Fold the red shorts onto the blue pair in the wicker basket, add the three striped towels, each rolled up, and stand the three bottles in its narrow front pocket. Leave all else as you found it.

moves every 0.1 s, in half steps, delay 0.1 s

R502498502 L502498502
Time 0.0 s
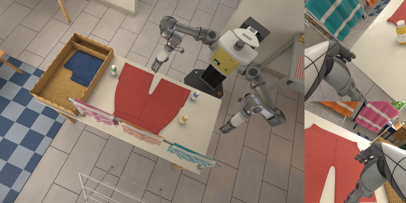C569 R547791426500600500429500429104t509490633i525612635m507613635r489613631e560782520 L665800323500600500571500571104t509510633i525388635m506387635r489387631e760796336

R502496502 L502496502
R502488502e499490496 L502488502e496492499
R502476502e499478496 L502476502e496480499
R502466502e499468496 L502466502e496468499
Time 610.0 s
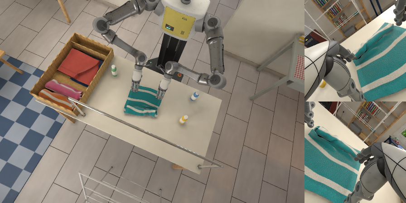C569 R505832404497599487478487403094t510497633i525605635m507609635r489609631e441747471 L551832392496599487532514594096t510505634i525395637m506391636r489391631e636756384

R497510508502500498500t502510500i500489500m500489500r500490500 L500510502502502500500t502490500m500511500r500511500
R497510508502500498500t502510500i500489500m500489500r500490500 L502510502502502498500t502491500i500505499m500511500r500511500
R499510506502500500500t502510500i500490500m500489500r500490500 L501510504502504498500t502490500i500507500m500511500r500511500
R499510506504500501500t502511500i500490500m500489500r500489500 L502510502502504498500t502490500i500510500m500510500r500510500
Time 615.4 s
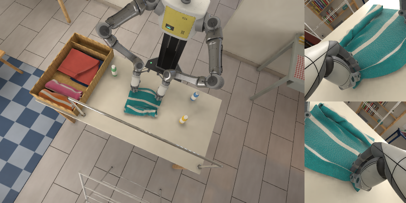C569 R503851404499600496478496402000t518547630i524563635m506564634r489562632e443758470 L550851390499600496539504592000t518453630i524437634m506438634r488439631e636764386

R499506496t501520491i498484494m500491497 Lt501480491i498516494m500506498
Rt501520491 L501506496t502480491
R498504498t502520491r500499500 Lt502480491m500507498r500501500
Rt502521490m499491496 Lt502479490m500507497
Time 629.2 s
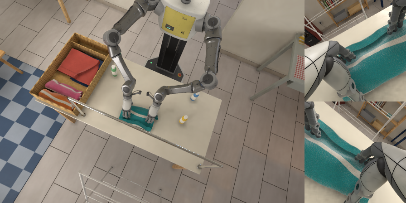C569 R493848356512599506480508402104t509490633i525612635m507613636r488613632e460751450 L532848349492599510525492596104t509510633i525389635m507387635r488387632e623758385

R500504502t500509502i500497501m500498500r500494500 L500504500t500491502i500502501m500502500r500506500
Rt500501500i500499500m500498500r500499500 Lt500499500i500501500m500502500r500501500
Rt500497499 Lt500498500r500503500
Rt500498499r500499500 Lt500502499i500497499r500501500
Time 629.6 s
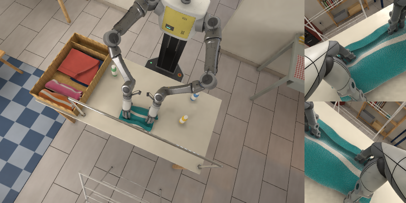C569 R493849356512599505480507402098t510495634i525608636m507611635r488609632e460752450 L531849349492599510525493597097t510504634i524393636m507390635r488391632e623759385

Rt500501500i500501499m500497500 Li501499499m500503500
Lt500501500i501499499
Rt500501500 Li500499499
L502498500i500496498
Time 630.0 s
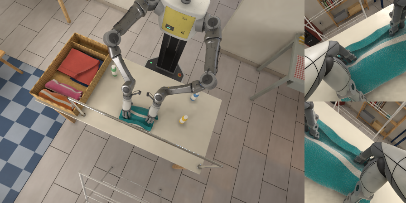C569 R493849356512599505480507402094t510495634i524603637m507608635r488608632e460752450 L531849349492599510525493597095t509505634i525397637m507392635r489392632e623759385

hold
Rt500502500i501508498r500498500 Li500491498r500501500
Rt500506501i500505499m500498500r500497500 Lt500496501i500494499m500502500r500503500
Rt500499500i500505498m500499500r500501500 Lt500500499i500493498m500501500r500500499
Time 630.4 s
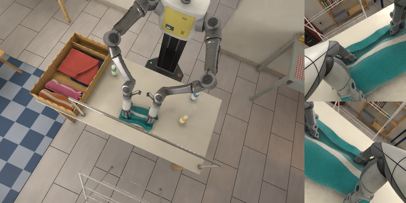C569 R493849356512599505480507402094t510497634i525607637m507607635r488607632e460752450 L532849349492599510525493597096t509505634i524393637m507393635r489393632e623759385

Ri500499499r500502500 Li500500499r500499500
Rt500498500i500500499r500501500 Lt499501500i500499500m500501500r501500500
Rt500499500i500499500 Lt500501500i501501500m500499500r500499500
Rt500501500i500498500m500499500 Lt500497500i500502500m500502500r500502500
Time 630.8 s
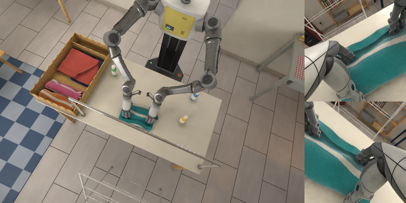C569 R493849356512599505480507402095t510496634i525608635m507606635r488607632e460752450 L532849349492599510525493597097t510505634i525390635m507394635r489393631e623759385

R502498500i500498500m500499500r500496500 L500498502i500503500r500502500
Rt500505501i500497501m500498500r500494500 Li500498499
Rt500501500i500498500m500498500r500498500 Lr500501500
R500498502t500501500m500499500r500499500
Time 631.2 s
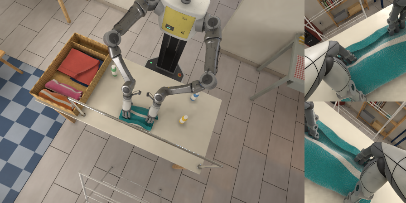C569 R493849356512599505480507402090t510498635i524605636m507605635r489603631e460752450 L531849349492599510525493597089t510502634i524397637m507396635r489395631e623759385

Rt500504500i500497500m500499500r500498500e509496491
Rt500500499i500501500r500501500 Lt500498500i500492498r500502500
Rt500501500i500498500m500498500r500499500 Lt500494501i500494499m500502500
Rt500497500i500501500m500499500r500503500 Lt500501500i500495498m500501500r500499500
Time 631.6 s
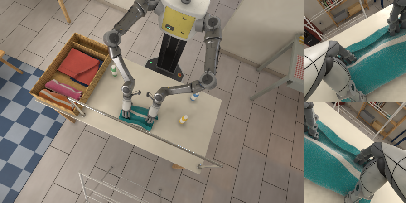C569 R493849356512599505480507402087t510500634i524603636m507604635r489603632e461751449 L531849349492599510525493597090t510500634i524393637m507396635r489396631e623759385

Rt500498500m500501500r500502500 Li500501499m500499500r500499500
Rm500501500 Li500503499m500499500
Lt500501500i500501500m500501500
Rm500498500r500499500 Lt500495501i500501501m500503500r500504500
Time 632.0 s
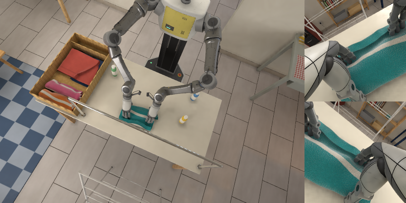C569 R493849356512599505480507402090t510498634i524604636m507604635r488605632e461751449 L531849349492599510525493597091t510502634i524394635m507396635r489396631e623759385

Rt500501500m500500499r500497500 Lt500499500i501502500m500501500r500502500
Rt500504500i500498500m500499500r500495500 L500498500t500498500i501504500m500502500r500502500
Rt500500499i501500500m500499500r500499500
Rt500499500r500499500 Li500499500r500502500
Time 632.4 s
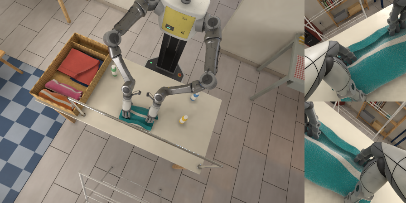C569 R493849356512599505480507402087t510500634i524603636m506603635r489601632e461751449 L531849348492599510525493597086t510499634i525397636m507398635r489398631e622759385

Rt500504500i500498500m500497500r500497500 L502498502t500495500i499502500m500502500r500504500
Rt500510501i499495500m500496500r500496500 Lt500490501i499505501m500503500
Rt500513501i499494501m500495500 Lt500489501i500507501m500504500r500503500
Rt500510500i500494500m500495500r500496500 Lt500492500i500506501m500504500r500503500
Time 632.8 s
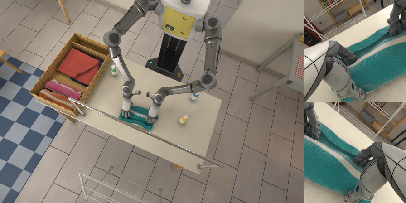C569 R493849356512599505480507402075t511508635i524599636m506599635r489598632e461751449 L531849348492599510525493597073t512491635i524401636m506402635r489402631e622759385

R500498502t500508500i500494500m500495500r500496500 Lt499495499i500504500m500503500
R500498500t499505499m500496500r500495500 Lt499496499i500503500m500504500r500503500
Rt499502500i500496500m500495500r500494500 Lt499497499i500503499m500504500r500505500
Rt499501499m500495500r500493500 Lt499499499i500503499m500505499r500506500
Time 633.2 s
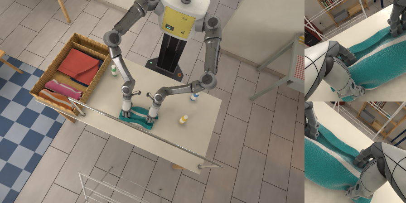C569 R493849355512599505480507402062t513515634i524593636m506594635r489592632e461751449 L531849348492599510525493597063t513485634i525406636m506406635r489406631e622759385

Rt499500500m500496500r500494500 Lt499500500m500504500r500506500
Ri500498499m500497500r500495500 Li500503500m500504500r500506500
Lm500503500r500505500
Rm500498500r500497500
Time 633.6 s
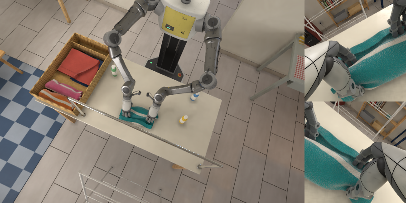C569 R493849355512599505480507402059t513514634i524590635m506589635r489586632e461751449 L531849348492599510525493597059t513486634i524410636m506411635r489414631e622759385

Rt500499499r500499500 L500498500t500501500m500501500
Rt499497499i500502500m500501500r500503500 Lt499503500i500498500m500498501r500497500
Rt499494499i500504500m500505500r500509500 Lt499506500i500496500m500494501r500492500
Rt499494500i500505500m500507500r500510500 Lt499507500i500495500m500493500r500490500
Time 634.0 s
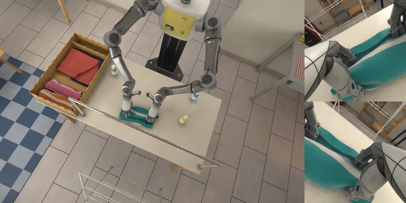C569 R493849355512599505480507402064t512511634i524591635m506590635r489589632e461751449 L531849348492599510525493597064t512489634i525408636m506410636r489411631e622759385

Rm500505500
hold
Rt500499500
hold
Rt500503500i500498500m500497500r500498500 Lt500499500i500501500m500503500r500502500
R500500500t500506500i500497500m500499500r500494500 Lt500501500i500499500m500501500r500504500
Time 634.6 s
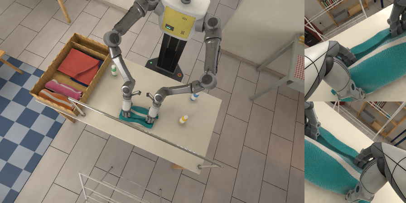C569 R493849355512599505480507402071t511507634i524594635m506595635r489595632e461751449 L531849348492599510525493597072t511494634i525405636m506405635r489405631e622759385

Rt501510500i500494500m500498500r500494500 L502500500t500496500i500502500m500501500r500505500
R502498502t501511500i500493500m500497500r500495500 Lt500500499i500501500m500501500r500501500
Rt500507500i500495500r500496500 L500498502t500498500i500503500
Rt500503500i500497500m500496500r500495500 Lt500498500i500501500m500503500r500501500
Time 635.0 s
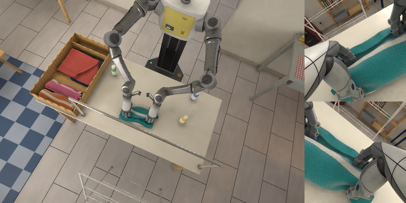C569 R493849355512599505480507402056t513518634i524587635m506591635r489588632e461751449 L531849348492599510525493597069t512492634i524406636m506407635r489408631e622759385

Ri500498500m500497500r500495500 Lt500492500i500504500m500504500r500504500
Rm500497500r500495500 Lt500489500i500506500m500505500r500505500
Rr500497500 Lt500489499i500506499m500505499r500505500
Rt499498500i500501500r500501500 Lt500492499i500506499m500506499r500506500
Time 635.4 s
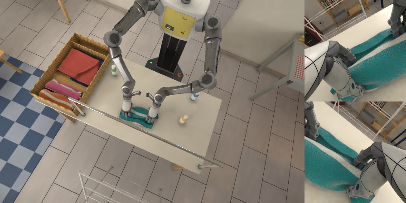C569 R493849355512599505480507402053t513518634i524586635m506588635r489583632e461751449 L531849348492599510525493597054t513482634i524412636m506412635r489413631e622759385

Rt499496500i500503500m500501500r500505500 L502498500t500496500i500505500m500506500r500507500
R500498502t499495500m500502500r500507500 Lt499499500r500506500
Rt499496500i500502500 Lm500504500r500505500
Li500502500m500503500r500505500
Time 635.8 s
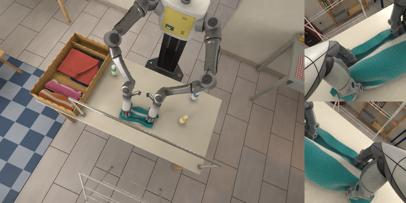C569 R493849355512599505480507402060t512513634i524589635m506589635r489590632e461751449 L531849348492599510525493597046t514479634i524417636m506418635r489420631e622759385

Rt500502500i500499500m500499500r500499500
Rt500503500r500496500 Lt500501500i500501500m500500501r499500500
R502498502t500508500i500496500m500498500r500494500 Lt499503500i500498500m500496500r499494500
Rt501511499i500494500m500497500 Lt499505500i500496500m500494500r500491500
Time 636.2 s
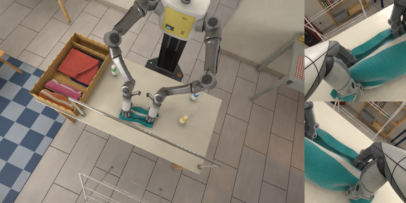C569 R493849355512599505480507402056t513515634i524587635m506589635r489587632e461751449 L531849348492599510525493597046t513481634i524418636m506419635r488421631e622759385

Rt501511499i500494500m500496500r500496500 Li500496500m500494500r500492500
Rt500506499r500496500 L500498502
Rt500502500i500497500m500497500r500495499 Lm500499500
Rt499500500m500497500r500495499
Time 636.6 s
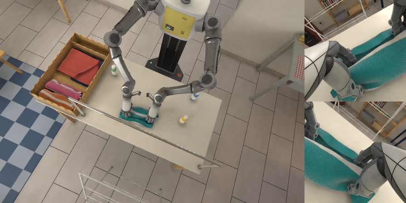C569 R493849355512599505480507402043t514524633i524582635m506585635r489581632e461751449 L531849348492599510525493597055t513485634i525414635m506413635r489413631e622759385

Rr500496500 Lt500498500i500501500m500501500r500501500
R500500502t499499500r500499500 L502498500t500497500r500504500
Rt499496500i500501500m500501500r500503500 Lt500493500i500503500m500502500r500506500
Rt499495501i500503500r500505500 Lt501489499i500506499m500503499
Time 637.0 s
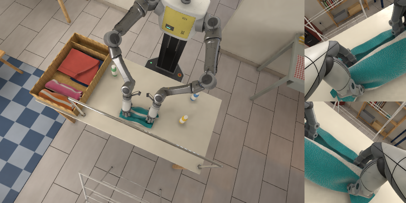C569 R493849355512599505480507402043t514522633i524581635m506583635r489580631e461752449 L531849347492599510525493597051t513482634i525415636m506414635r489417631e622759385

R502498502t499495500r500505500 L500500502t501489498i500507499m500504499r500504500
Lt500493499r500504500
Rt500499500 Lt500498500i500502500m500503500r500504500
Rt500502500i500499500m500499500r500499500 Lt499500501r500503500
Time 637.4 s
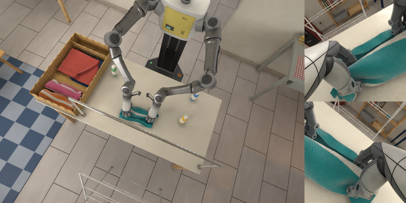C569 R493849355512599505480507402050t513518634i525584635m506584635r489584631e461752449 L531849347492599510525493597038t515473633i525421635m506418634r489422631e622759385

Rt500502500i501500500r500496500 Lt499501501r500503500
R500498502t500506500i500497500m500498500r500494500 L502498500
Rt501510499i500495500m500497499r500495500 Lm500501500r500503500
Rt501511498i499494499m500496499 Lm500501501
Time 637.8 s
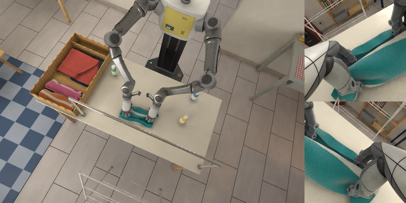C569 R493849355512599505480507402042t514523634i525581635m506582635r489579631e461752449 L531849347492599510525493597039t514475634i525421635m506420635r489424632e622759385

R502498502t500510498i500494499m500496499r500497500
Rt500507499i500495499m500496500r500496500 L500498502t500495499i500504500m500502500
Rt500506500i500495500 Lt500493499i500505500m500503500
R500498500t500506499m500497500r500497500 L500500500t501490498i500506499m500504499r500502500
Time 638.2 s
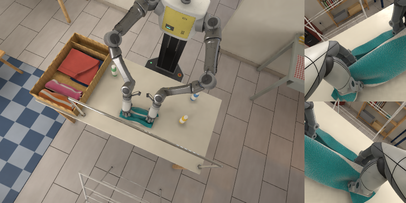C569 R493849355512599505480507402031t515530633i525576635m506578635r489576631e462752449 L531849347492599510525493597034t515473634i525424635m506422635r489425632e622759385

Rt500506499i500495500m500496500r500496500 Lt500491498i500506499m500504499
Rt500507499m500496500r500496500 Lt500492498m500504499r500503500
R500500502t500507499i500495499m500496500r500496500 Lt500494499i500504500
Rt500507498i499495499m500496499r500497500 L500500500t500495499i500504500r500503500
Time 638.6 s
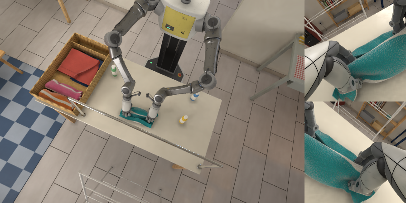C569 R493849354512599505480507402027t515531633i525574635m506574635r489573632e462752448 L531849347492599510525493597024t516466632i525427635m506425634r489428632e622759385

R500500502t500508498i499494499r500497500 Lt500495499m500502500
Rt500508498 Lt500495499i499505499m500503500r500502500
Rt500507499 Lt500494499r500502500
Rt500508498m500498500r500498499 Lt500494499m500503500
Rt500508498i500495499m500497500 Lt500494499r500502499
Rt500508498r500497500 Lt500494498i500505499m500503499r500502499
Rt500508498 Lt500493498r500503500
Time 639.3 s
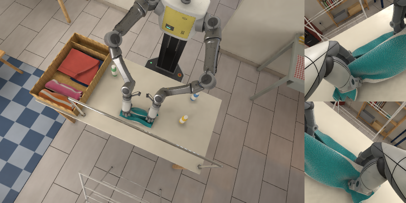C569 R493849354512599505480507402023t516532633i525572635m506571635r489569632e462752448 L531849347492599510525493597020t516465633i525430635m506428635r489431632e621759385

Rt500508498 Lt500493498m500503499r500502500
Rt500509498i499495499 Lt500494499
Rt500509498 Lt500494499
Rt500509498 Lt500493499
R500494502t500509498i500495499m500497500r500498499 L502496502t500493498i499505499r500502500
R500490502500502500500t500509498 L502490502498500500500t500493498
R502482502t500509498i500494499 L502482502t500493498m500503499
R503472505498502502500t500509498m500497499r500498500 L502472502498502502500t500493498i500505499
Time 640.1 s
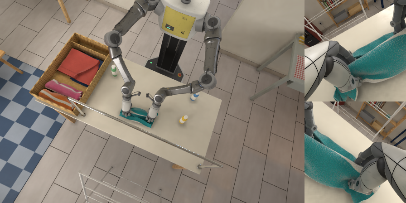C569 R492848354512599505479507402021t516533633i525571635m506570635r489568631e461750448 L531848347492599509525493597019t516465633i524430635m506429635r489432632e622758385

R505466507498504502500t500509498 L502466502t500493498m500503500e501474494
R503464508498504500500t501510498i499495499r500497500 L502464502498502500500t500493498e497472493
R503462508496504499500t501510497m500497499 L502460502496502499500t500493498
R505458511496504501500t501510497 L503458507496502501500t500493498i499505499r500502500
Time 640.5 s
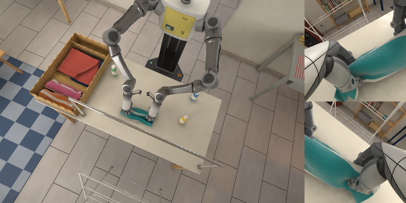C569 R493841355511599502477505403020t516534634i525569635m506570635r489568632e458747451 L531841347491599507527495596018t516464633i525431635m506430635r489433632e624753384

R504454513493504503500t501510497r500497499 L503454507493502503500t500492498
R506452515493504503500t501510498i500494499e486480510 L503452508492504503500t500492498m500503499
R507450519494504501500t501509498e486472510 L504450513492504503500t500492498
R507448521492504501500t501510497m500497499 L506446513492504503500t500492498r500502499
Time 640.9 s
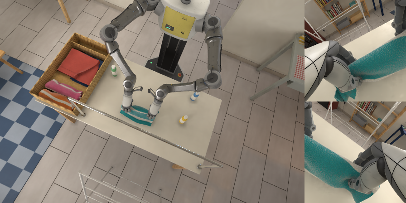C569 R494831357509600497474499404019t516534634i525569635m506570635r489567632e454741454 L531831348489599502529501596017t516464633i524431635m506430635r489433632e628748383

R507446521492504503500t501510497m500496499 L506444515494504501500t500493498i500506498
R507444523493506503500t501510497 L506444515494504501500t500493498
R509444523494504501500t501510497 L506444515492504503500t500493498e514468498
R509442521492504501500t501510497 L506442515492504503500t500493498
